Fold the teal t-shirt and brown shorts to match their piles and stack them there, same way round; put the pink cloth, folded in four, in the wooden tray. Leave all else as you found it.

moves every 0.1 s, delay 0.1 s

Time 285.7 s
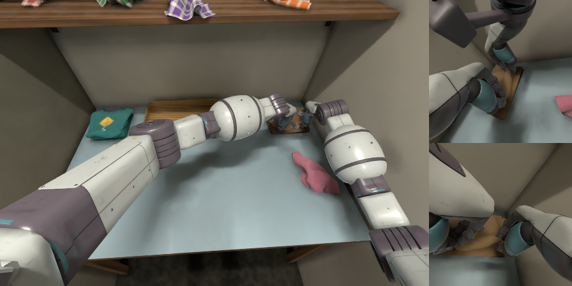C551 R609669417501599515527485595002t522548652i530571654m506571654e611630270 L581667412506599514435514426000t523450651i530428654m506429653e460600332

R500501498t499493501i500504501m500505501 L498504497t498510501i500496500m500495501
R500500498t500494501i500502501m500502501 L498503498t498508502i500498501m500497501e497498502
R500500498t500492500i500506500m500506500 L498502498t498511501i500494500m500494500
R500500499t500496500i500502500m500502500 L499501499t499506501i500497500m500496501
R500500499t500494500i500506499m500505500 L499502499t500507500i500494500m501493501
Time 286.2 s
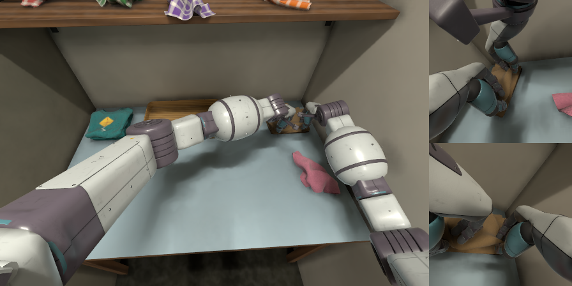C551 R608669416501599515527485595015t521540653i530575655m506576654e612630269 L580667411506599513435513425016t521461653i530424655m506424654e459599332

R500499498t500498500i500504500 L499501499t500501500i500497500m501496501
R499500498t500496500i500507500m500507500 L499501499t500502500i500494500m501492501
R499500498t500499500m500503500 L499501499t501500500i500496500m500495501
R499500498t500495500i500507500m500504500 L499501498t500504500i500493500m500492500
R500500498t500497500m500501500 L498501498t500502500i500496500m499495500
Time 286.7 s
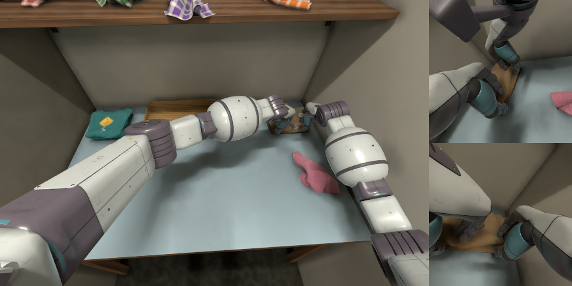C551 R608668415501599515527485595026t521536653i530583654m506582654e612631268 L579667410506599512435513425027t521464653i530418654m506417655e457600332

R500500498t500494500i500505500m500504500 Lt500505500i500493500m499493500
R500500498t500498500i500499500m500502500 L498500499t500502500i500496500
R499501498t500495500i500501500m500504500 Lt500505500i500493500m500494500
R499501498m500503500 L498501498t500504500
hold
